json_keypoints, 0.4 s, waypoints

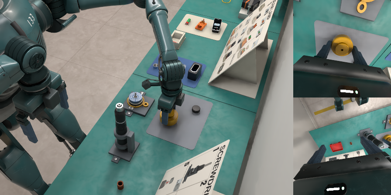R 323 -142 1088, 0 0 -100, 0 100 0, 110. L 502 216 834, 0 0 -100, -4 100 0, 65. Base. Camera 758 -466 1692, -31 61 -73, 89 46 1
{"right": {"points": [323.1, -142.2, 1207.5, 322.9, -207.0, 1087.4, 323.1, -77.0, 1087.6]}, "left": {"points": [501.7, 215.1, 954.0, 500.1, 257.9, 834.2, 503.6, 173.3, 833.8]}, "base": [0.0, 0.0, 0.000]}

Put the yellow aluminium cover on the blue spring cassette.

{"right": {"points": [322.8, -142.3, 1207.7, 322.7, -207.0, 1087.5, 322.9, -77.0, 1087.8]}, "left": {"points": [452.5, 219.4, 1004.9, 451.0, 257.2, 885.0, 454.6, 182.4, 884.8]}, "base": [-0.6, 0.2, 0.001]}
